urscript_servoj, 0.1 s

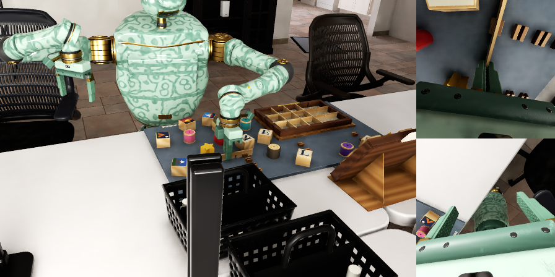R joints 123 74 -76 133 -120 135 -137, 397 -303 195, 1 -1 -100, -51 -86 0, 110. L joints 104 39 -90 96 119 -105 12, 579 192 29, 0 -1 -100, 98 22 0, 3. Torso joints 143. Base. Camera 1599 -49 681, -86 15 -49, 15 99 3
servoj([2.1435, 1.2881, -1.3316, 2.3242, -2.0860, 2.3645, -2.3912]) # right
rq_move(0) # right
servoj([1.8200, 0.6875, -1.5768, 1.6727, 2.0784, -1.8298, 0.2101]) # left
rq_move(248) # left
set_torso([0.143])
set_base([0.000, 0.000, 0.0000])

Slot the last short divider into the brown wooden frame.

servoj([1.8231, 0.6869, -1.5766, 1.6709, 2.0823, -1.8321, 0.2102]) # left
rq_move(255) # left
set_base([0.000, 0.000, -0.0003])
